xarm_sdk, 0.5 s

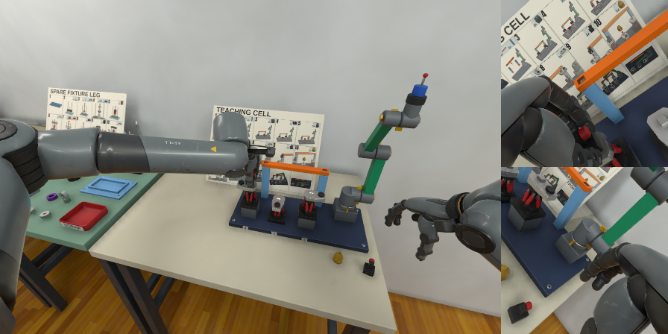R 573 -218 134, 0 1 -100, 92 38 1, 78, tips 17 0 123, 28 94 125, 6 94 124, -13 40 66. L 660 181 154, 0 -2 -100, -100 -6 0, 17, tips 18 -28 123, 25 -62 125, 6 -61 124, -14 -43 56. Base. Head 17 33. Camera 135 25 553, 80 24 -55, 29 -96 0
right.set_servo_cartesian([572.7, -217.7, 133.8, 179.7, -0.2, 112.4])
right.set_gripper_position(689)
right.move_thumb(16.8, -0.4, 123.3)
right.move_index(27.9, 93.8, 124.8)
right.move_middle(5.6, 94.1, 124.4)
right.move_ring(-13.1, 40.1, 66.4)
left.set_servo_cartesian([660.4, 180.5, 153.9, -179.9, -1.1, -86.6])
left.set_gripper_position(154)
left.move_thumb(18.0, -28.1, 123.4)
left.move_index(24.9, -62.4, 125.2)
left.move_middle(5.6, -61.5, 123.6)
left.move_ring(-13.6, -43.0, 56.1)
base.move(0.0, 0.0, 0.0)
head.move(16.6, 33.2)

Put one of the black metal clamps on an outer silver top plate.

right.set_servo_cartesian([572.9, -217.6, 133.6, 179.7, -0.2, 112.4])
right.set_gripper_position(691)
right.move_thumb(17.0, 0.0, 123.3)
right.move_index(27.5, 94.2, 124.7)
right.move_middle(5.6, 94.3, 124.4)
right.move_ring(-13.3, 40.3, 66.3)
left.set_servo_cartesian([660.5, 180.8, 147.2, -180.1, -1.1, -86.6])
left.set_gripper_position(22)
left.move_thumb(23.0, -64.5, 107.1)
left.move_index(22.9, -41.2, 116.9)
left.move_middle(5.6, -44.1, 115.1)
left.move_ring(-13.4, -42.6, 56.4)
head.move(16.4, 33.3)
